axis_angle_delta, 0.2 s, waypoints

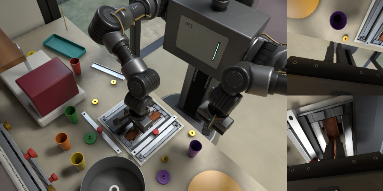R 515 -1 19, 0 0 -100, -12 -99 0, 7. L 395 224 122, 0 0 -100, -11 -99 0, 8. Base. Camera 855 281 886, -46 -35 -82, -64 77 3

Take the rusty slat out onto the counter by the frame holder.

right position: 0.0 -0.1 1.2; rotation: -0.81 -0.58 -0.09 0.1; gripper: 1.3
left position: 0.0 0.0 0.0; gripper: 0.9
base: 0.0 0.0 0.0
